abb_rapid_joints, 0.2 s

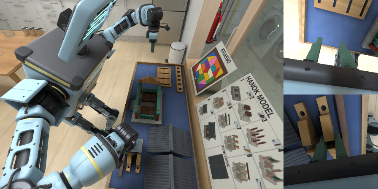R joints 130 59 -106 121 90 -80 143, 439 -269 845, 0 0 -100, -99 -15 0, 18. L joints 146 73 -89 118 109 -108 57, 402 363 1033, 0 0 -100, 15 -99 0, 39. Torso joints 350. Base. Camera 549 -438 1506, -18 62 -76, 96 27 -1
T_ROB_R: MoveAbsJ [130.3,59.0,-106.4,121.4,89.7,-80.1,143.1], vmax, fine, tool0;
T_ROB_R: g_MoveTo 17.7;
T_ROB_L: MoveAbsJ [146.4,72.7,-89.2,118.3,108.9,-108.1,57.3], vmax, fine, tool0;
T_ROB_L: g_MoveTo 38.7;
Set_torso [350.0];
Set_base [0.0,0.0,0.0];

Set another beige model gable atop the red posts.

T_ROB_R: MoveAbsJ [131.2,59.1,-105.6,121.6,90.8,-81.2,143.0], vmax, fine, tool0;
T_ROB_R: g_MoveTo 0.0;
Set_base [0.0,-0.2,0.0];
